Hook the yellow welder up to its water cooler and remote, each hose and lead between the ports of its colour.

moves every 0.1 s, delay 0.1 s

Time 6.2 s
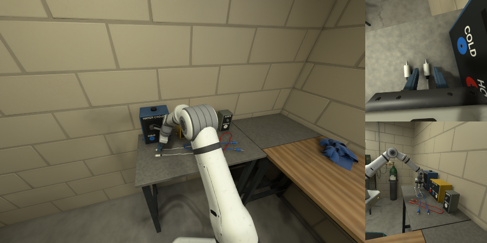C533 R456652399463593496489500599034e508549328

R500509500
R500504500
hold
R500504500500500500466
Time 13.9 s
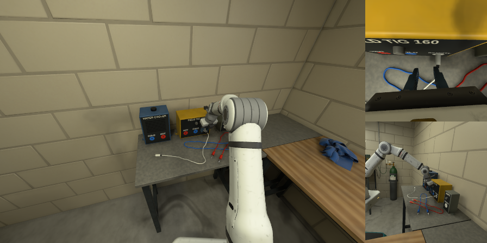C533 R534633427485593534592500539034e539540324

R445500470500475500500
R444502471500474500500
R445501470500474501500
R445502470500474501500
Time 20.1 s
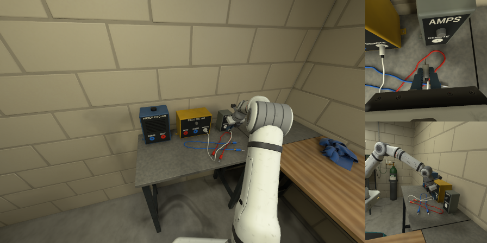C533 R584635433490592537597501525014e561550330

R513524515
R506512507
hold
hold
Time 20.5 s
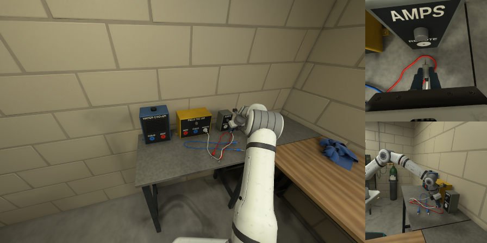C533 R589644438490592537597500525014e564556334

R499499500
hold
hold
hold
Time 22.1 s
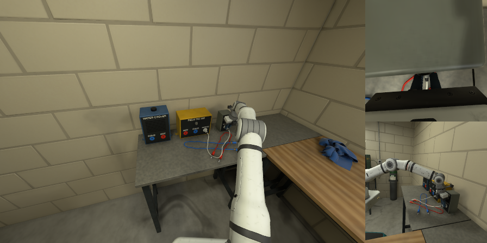C533 R586644450493596529597500524014e562571346

R495499518
R496499515505500501500
hold
hold
R496499516
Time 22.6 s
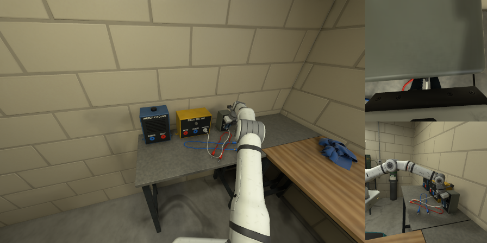C533 R586644451492595529597500525014e563572347

R495499517
R495499519
R494499520506501501500
hold
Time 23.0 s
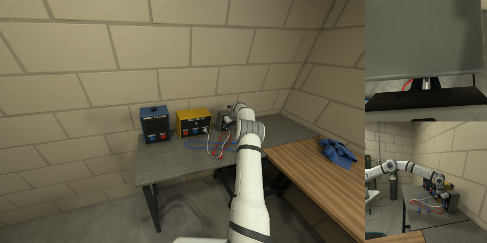C533 R586644452492595530597500525015e563573348

hold
hold
R497499512501501500500
R498500506499501499500
R499500502498501499500
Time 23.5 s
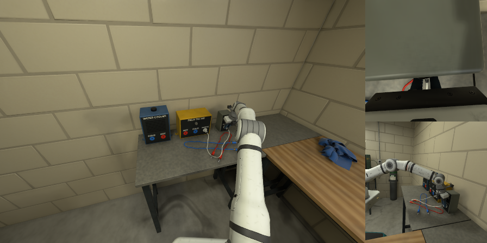C533 R586644452491594532597500525014e563571346

R500500498497501499500
hold
R500500498497500499500
hold
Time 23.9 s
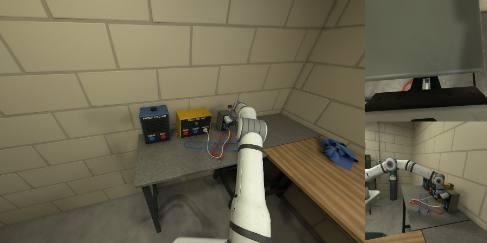C533 R586644450492595531597500525014e563570345

hold
R500500499497500499520
hold
hold
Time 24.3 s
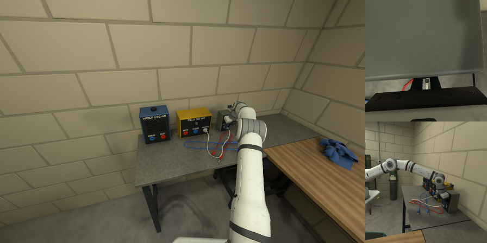C533 R586643450492595530597500525014e563571345

hold
hold
hold
hold
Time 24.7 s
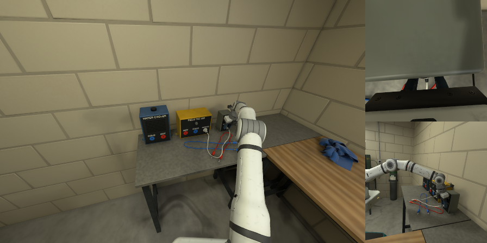C533 R586643450492595529597500525034e563571345

hold
R500502498503500501500
R501502495506500501466
R502501494505500501500
hold
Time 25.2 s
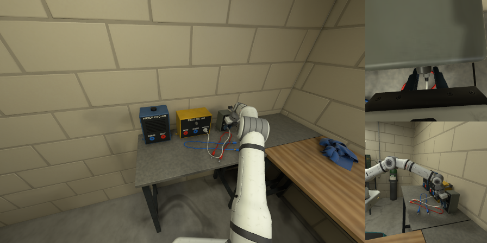C533 R586644449491594534597500525029e563568343

hold
hold
hold
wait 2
R498500505501500500500
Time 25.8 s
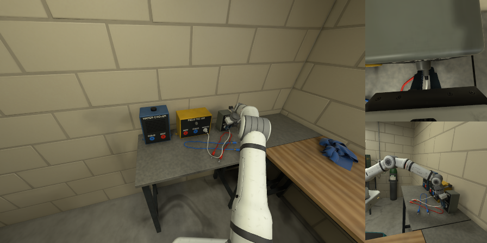C533 R586644448491593535597500525014e563566342

R497500510503500501500
R496500515505500501500
R495500519505500501500
R495499519
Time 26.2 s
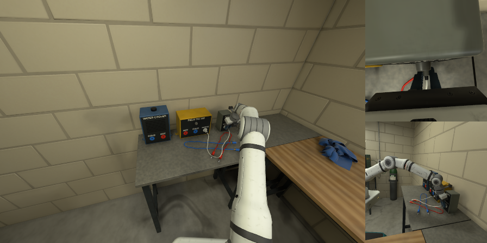C533 R586644451490593536597501525015e563568345

R495500518
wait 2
R497500511503501500500
R498500506501501499500
R499500502500500499500
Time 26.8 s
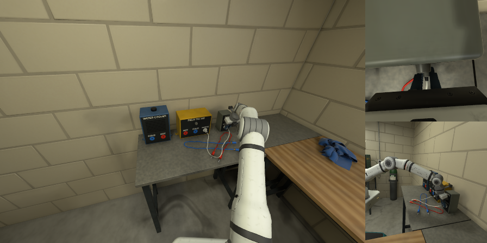C533 R586644450490593535597501525014e563567344

R500500499499500499500
R500500498
hold
hold
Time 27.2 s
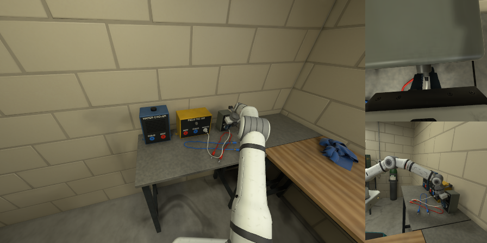C533 R586644449491593535597500525014e563567342

R500500498499500500520
hold
hold
hold
hold
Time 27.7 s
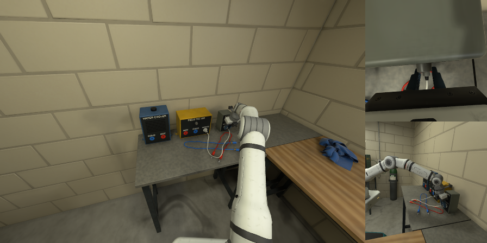C533 R586644449491593535597500525031e563567343

hold
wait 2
R499494496500494500500
R498488490500486500500
R497482484501479500500
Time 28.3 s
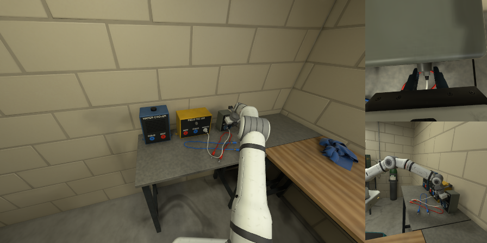C533 R586643448489594534595500531034e563565341

R495480479500473500500
R492481477500470500500
R489485476500469500500
R485490476500469500500
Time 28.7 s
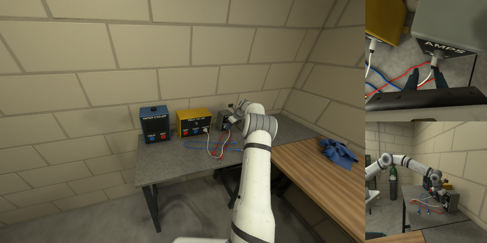C533 R583635439477593528576500565034e565560337

R483494475500470500500
R482498475500470500500
R481500474499470500500
R480502474499469500500
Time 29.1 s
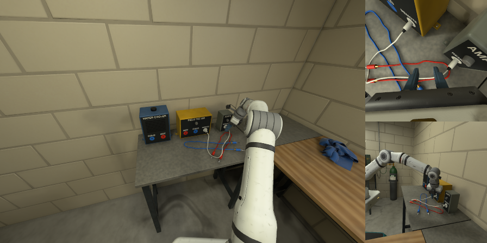C533 R577633430468593517545499589034e564556335

R480502474500469500500
R480502473500470500500
R481502473500470500500
R481504473499470500500
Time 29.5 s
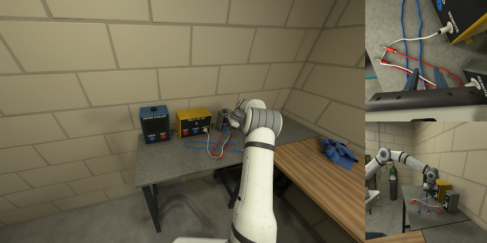C533 R568634419464593501502500600034e560553333

R481506473499470500500
R481507473500469500500
R480508472500469500500
R480510472499470500500
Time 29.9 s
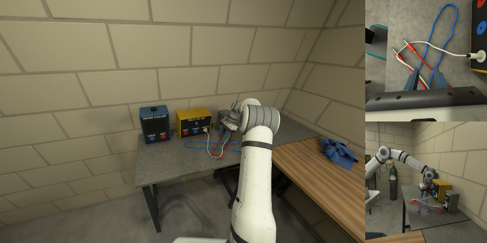C533 R560636407467593485458500591034e556549331

R481511473499471500500
R485511477500476500500
R489509483500483500500
R494505491500491500500
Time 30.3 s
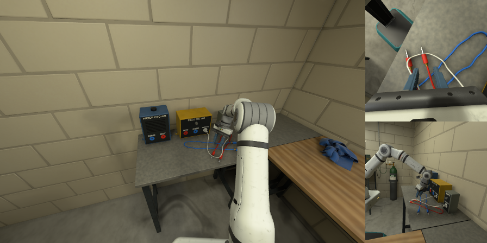C533 R552641395477593472423500564034e549545329

hold
hold
hold
hold
R499505498500498500497
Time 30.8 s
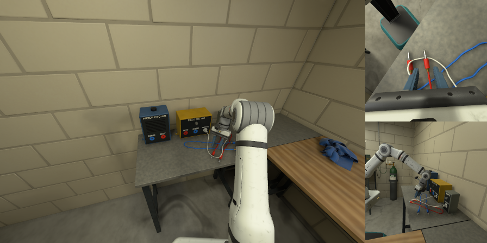C533 R551642394478593471420500560034e548545329

R497511495500496500495
R495518493500494500500
R494522492500493500500
R496521495500495500500
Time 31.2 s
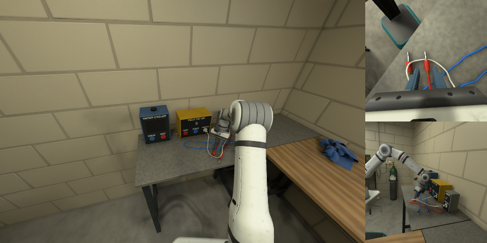C533 R550646392480593470417500555029e548546329

R498516497
R500511499500499500500
R500508500500500500471
R499504501500500500500
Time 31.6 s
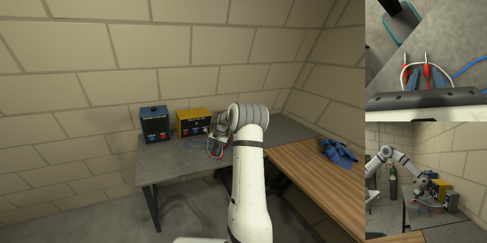C533 R549653390481593469414500551029e547548332

R498502501
hold
hold
hold
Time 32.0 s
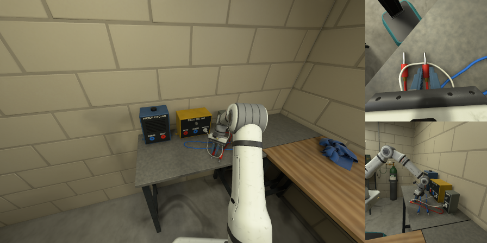C533 R548654391482593469414500551014e547548332

R501501505
R505500511
R510497517
R512491520
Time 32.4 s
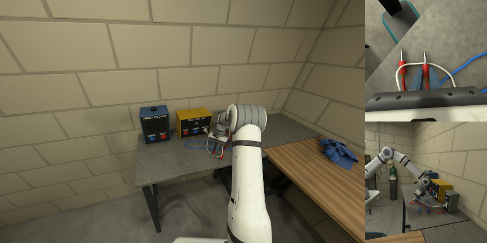C533 R550654394481593468414500551014e548550333

R509478515
R504465509500501500500
R494457502500507500500
R482455500500513500500
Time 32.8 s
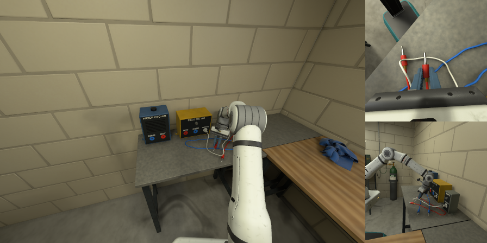C533 R552641399480593469416500555014e548549333

R469461499500521500500
R460470499500528500500
R456481498500532501500
R455489499500532501500
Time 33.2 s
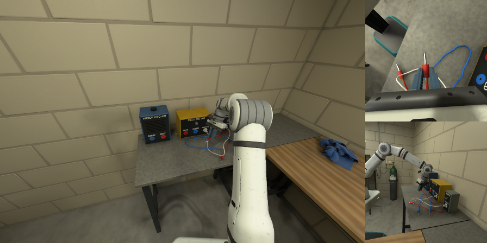C533 R539628399472593477438500578014e545543327

R454495499500532501500
R454498499500532501500
R455499499500532501500
R456499500500532501500
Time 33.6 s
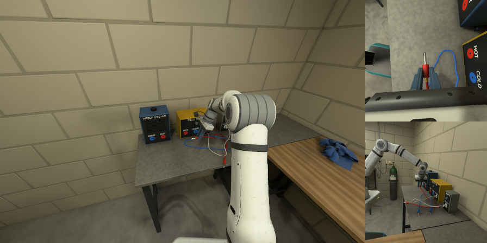C533 R519627399464593493480500598014e539536318

R456499500500532500500
R456499500500531500500
R456500499500531501500
R457500500500532501500
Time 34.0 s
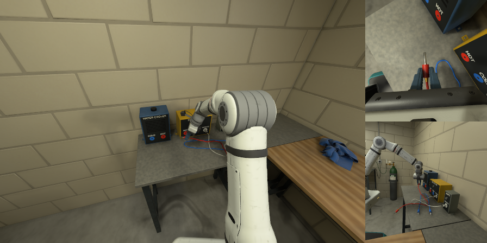C533 R500626399464593510526500596014e531531311

R458502501500532501500
R459505502500532500500
R462512504500532500500
R464518507500532501500
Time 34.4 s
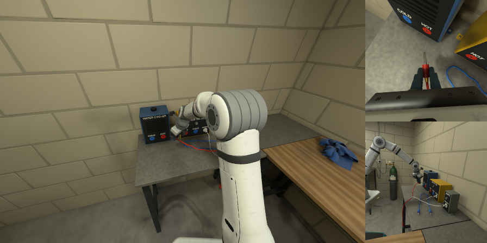C533 R481629400474593527571499570014e521529306

R467525510501532501500
R470530512501531501500
R476528511500526501500
R484521509500519501500
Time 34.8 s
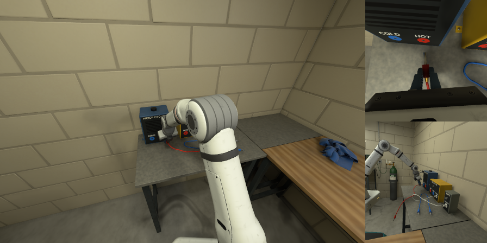C533 R468641404487593536594500534014e510536312

R493511505500511500500
hold
R500500500
hold
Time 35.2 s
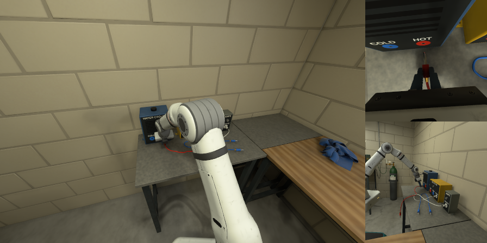C533 R466644405491593537597499525014e507538315

hold
hold
hold
hold
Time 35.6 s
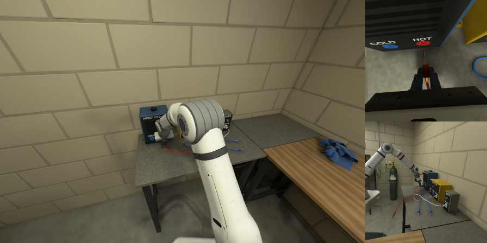C533 R466644405491593537597500525014e507538315

hold
hold
hold
hold
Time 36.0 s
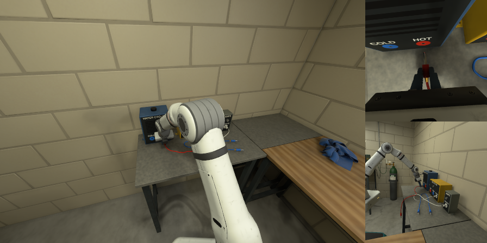C533 R466644405491593537597500525014e507538315

hold
hold
hold
hold
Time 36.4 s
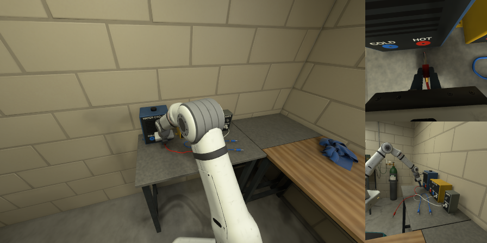C533 R466644405491593537597500525014e507538315

hold
hold
hold
hold
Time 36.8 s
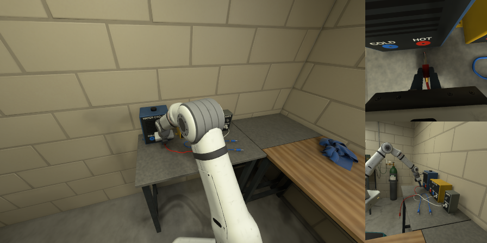C533 R466644405491593537597500525014e507538315

hold
hold
hold
hold
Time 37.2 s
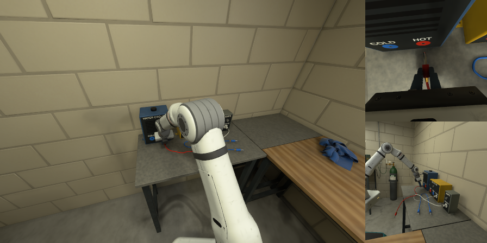C533 R466644405491593537597500525014e507538315

hold
hold
hold
hold
